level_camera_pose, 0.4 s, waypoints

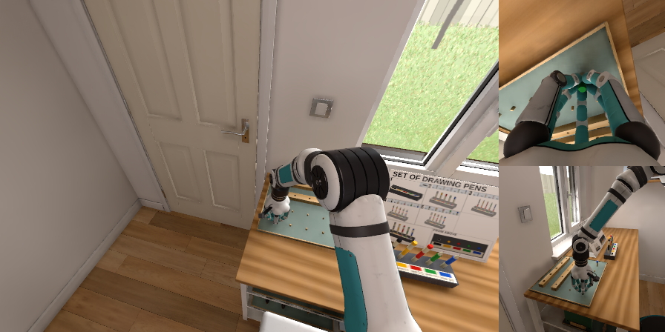R 115 800 530, 0 100 0, 14 0 99, 12, tips 0 -13 147, 13 -4 148, 9 12 148, -8 12 147, -12 -4 148. Base. Camera 845, 0 68 73, 100 0 0
R529700382500600500514500599012t500500500i500500500m500500500r500500500l500500500 B500500500

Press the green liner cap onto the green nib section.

R529700383500600500514500599000t500508495i487504492m493490493r506490493l513505492
